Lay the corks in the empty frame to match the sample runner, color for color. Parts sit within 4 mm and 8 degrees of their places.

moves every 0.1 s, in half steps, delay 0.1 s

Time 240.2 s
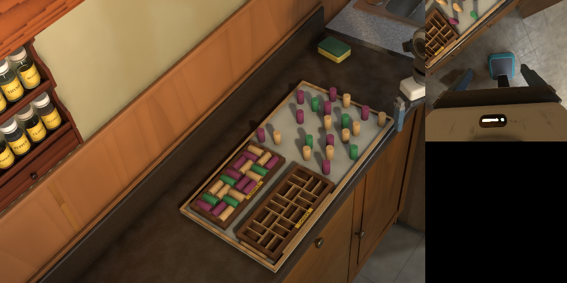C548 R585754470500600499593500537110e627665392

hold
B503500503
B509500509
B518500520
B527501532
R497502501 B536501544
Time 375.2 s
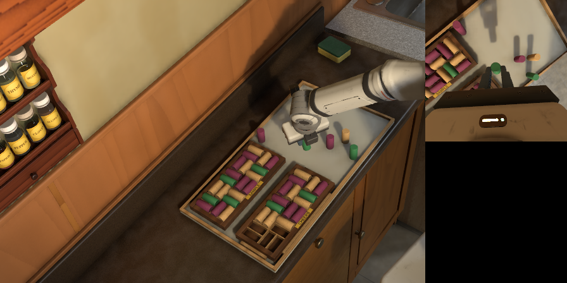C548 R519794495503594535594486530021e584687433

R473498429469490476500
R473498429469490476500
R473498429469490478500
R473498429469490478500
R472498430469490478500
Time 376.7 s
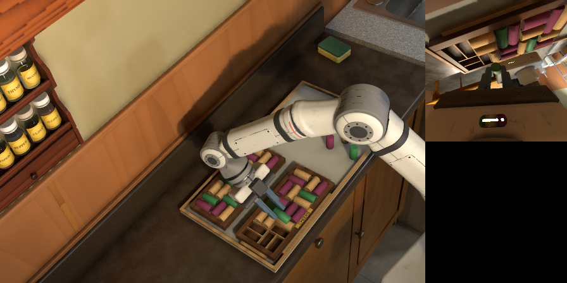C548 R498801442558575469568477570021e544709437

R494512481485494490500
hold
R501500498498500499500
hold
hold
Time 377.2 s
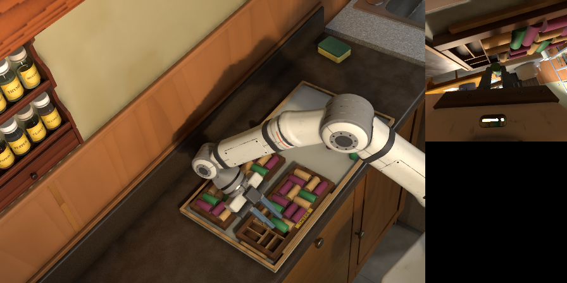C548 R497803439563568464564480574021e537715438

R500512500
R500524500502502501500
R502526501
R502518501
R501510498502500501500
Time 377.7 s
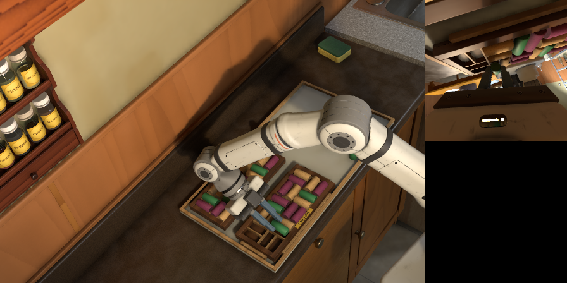C548 R497807439563569464565480573021e536717439

hold
hold
hold
R502498501500500500512
hold
hold
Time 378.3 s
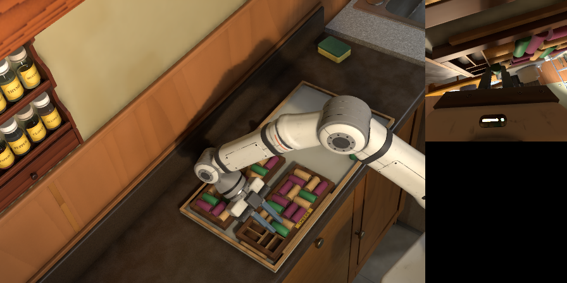C548 R497808439563569464565479573021e536717438

hold
R500496500
R502478501507504504500
R505458504516508508500
R516446517525512512500
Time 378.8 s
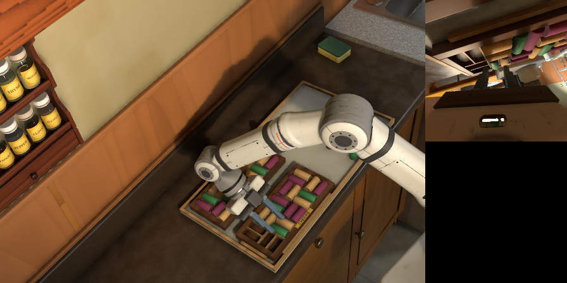C548 R497806439561571465566478571033e537715438

R526450533531516515500
R538466550532518516500
R547486563532516516500
R554498571534516517500
R556502572534516517500
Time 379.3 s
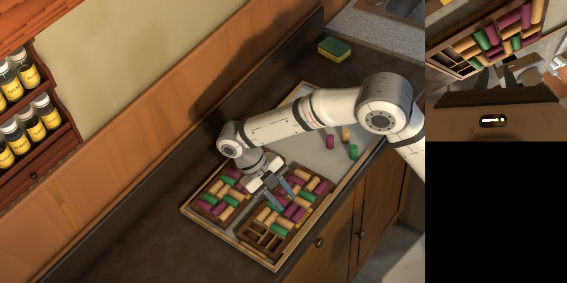C548 R506797450547586479578470554033e553701436

R554502571534516517500
R554502571534516517500
R553502573534518517500
R556502572534518517500
R553502573534516517500
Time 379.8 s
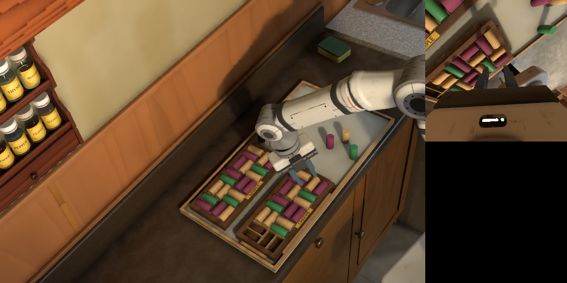C548 R520798469531595501590470532033e571692435

R553502573535516515500
R553502573535516515500
R553502573534516517500
R553502573534516517500
R553502573534518517500
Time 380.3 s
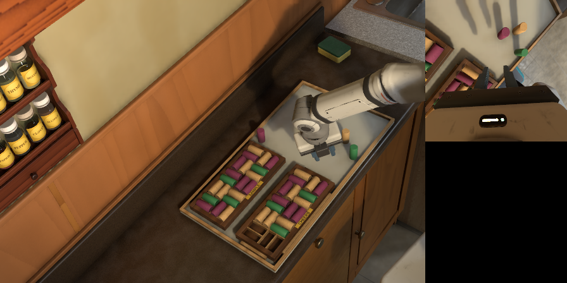C548 R534799488519595526597478510033e584687432

R552502575535518515500
R552502575535518515500
R549504568534518517500
R540504560534516517500
R528504543529514514500
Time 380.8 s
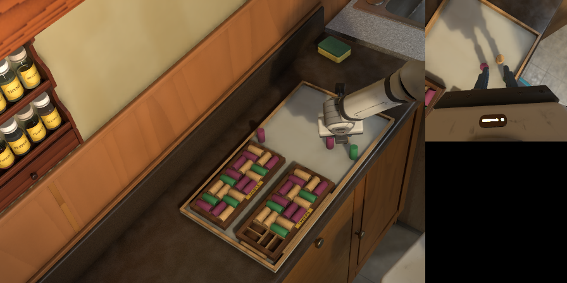C548 R547800506512586551599492490033e591686431

R516504526522510511500
R507502512
R502500505504502500500
hold
R500500500
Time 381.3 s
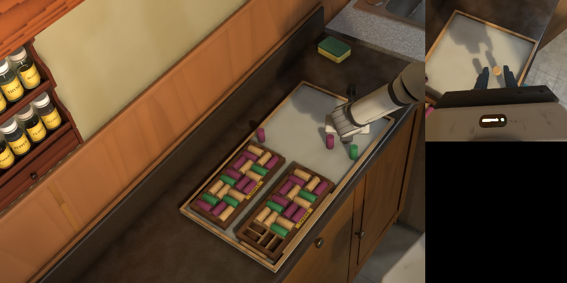C548 R550801511510579560599500484033e592686432

R501504498
R503522499
R500542500502500501500
R499542502
R500528500
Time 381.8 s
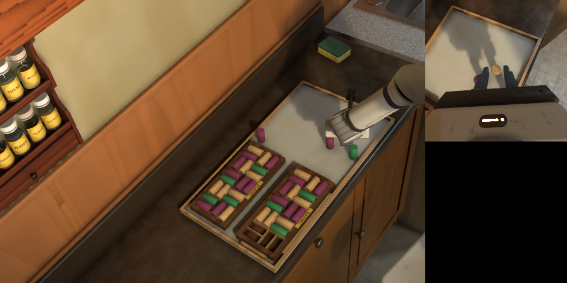C548 R550806511510579561599500484033e589687435

hold
hold
R500500500
hold
R500500500500500500483
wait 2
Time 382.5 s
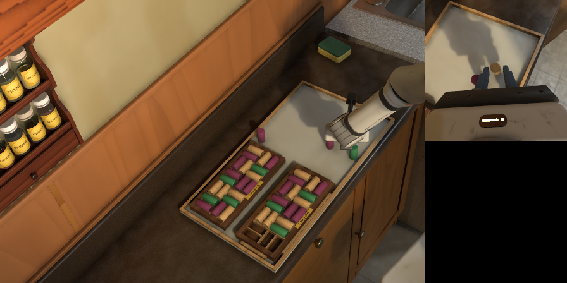C548 R550808511510578561599500484027e586688437

hold
R500496500498500499500
R499474497492504503500
R496452494486506506494
R486436478477508511500
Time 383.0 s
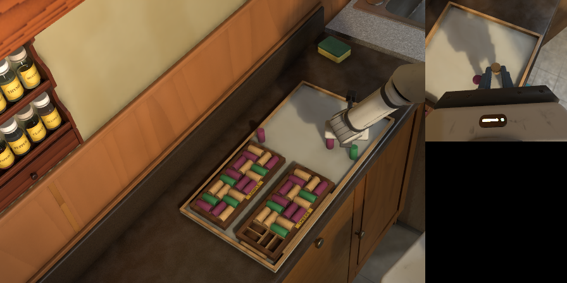C548 R550805510510581558598501482021e588687436

R473438460469510514500
R458456439465512516500
R448478425463512515500
R442492418464510514500
R443496416463510515500
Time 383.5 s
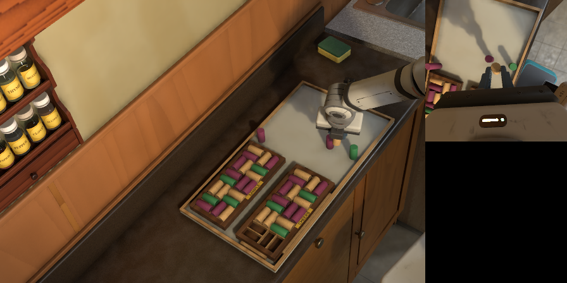C548 R541794497504594534596506472021e596685428

R444498415463512515500
R444498415463512515500
R443500416464512514500
R445498417463512515500
R447498416463512515500
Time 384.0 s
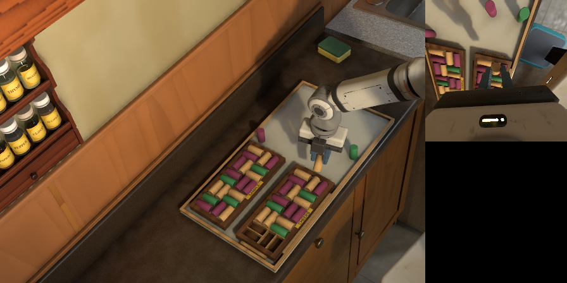C548 R526793476493600504591508460021e595685427

R445500417463512515500
R445502417464512514500
R445508417464512514500
R445514417463512515500
R447522418463512515500
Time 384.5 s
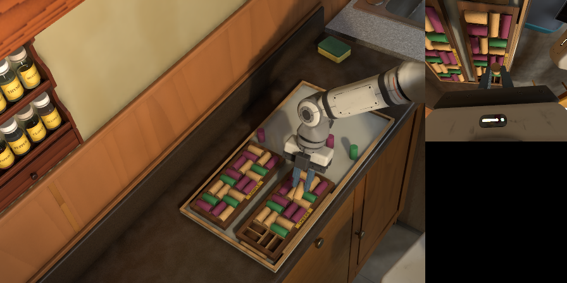C548 R512793454479595475586505449021e591685428

R447530418464512514500
R448534421464514514500
R451536427464514514500
R459534438466512515500
R473528455471510513500
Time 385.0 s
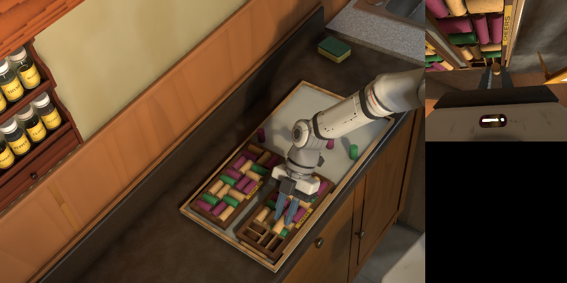C548 R499801435463579451579499439021e581688432

R483520472478508509500
R494510486487504505500
hold
hold
hold
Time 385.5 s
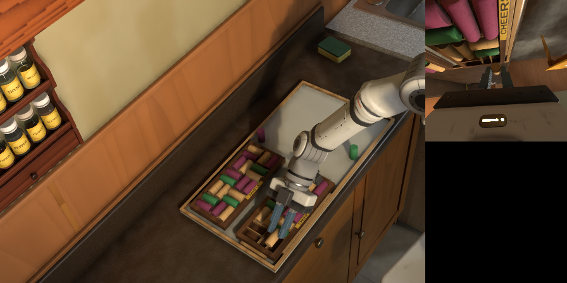C548 R495804430457570443576495436021e574691436

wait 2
R501518498500498500500
R502532496501496498500
R499532497
R500518500
R500508500
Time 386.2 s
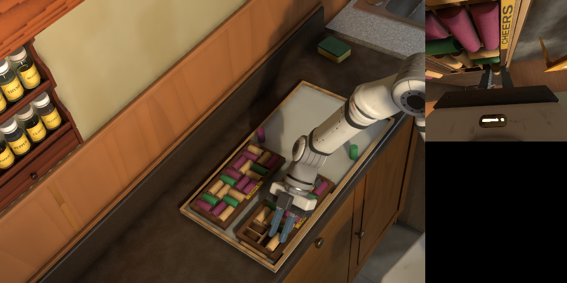C548 R496809429458570442578494437021e570693437

hold
hold
hold
R501500498500500500512
hold
hold
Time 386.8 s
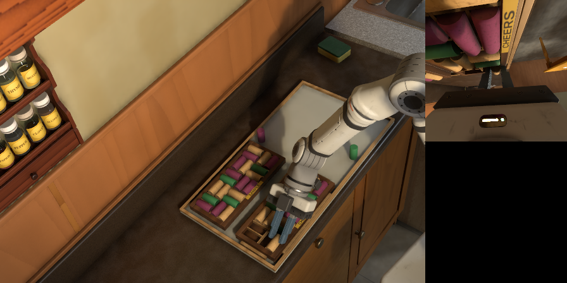C548 R496810429458570442577494437024e569693438

R500500500
R501488503504500497500
R503466504509502491500
R507446512517502484500
R517440528524502478500
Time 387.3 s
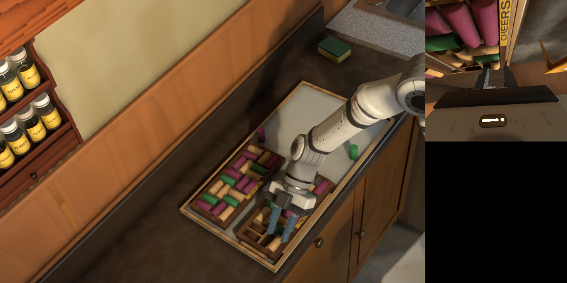C548 R496805430461574446577494436033e572692436

R526452551528502474500
R536474571531504473500
R544492584531504473500
R548502588529504472500
R549504586529504472500
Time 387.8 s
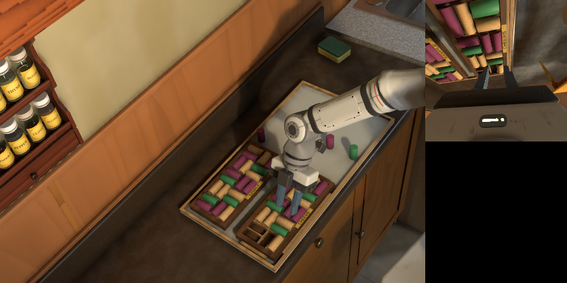C548 R504797446479592468574493433033e583687430

R548506588529504472500
R549506586530502470500
R550506589530502470500
R551506587532502471500
R551504587531504473500
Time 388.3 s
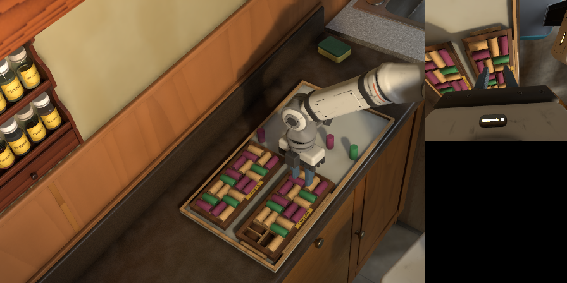C548 R517798468502600493570494429033e583688432

R551506587529504472500
R550506589529502472500
R550506589530502470500
R551506587530504470500
R548508584530504470500
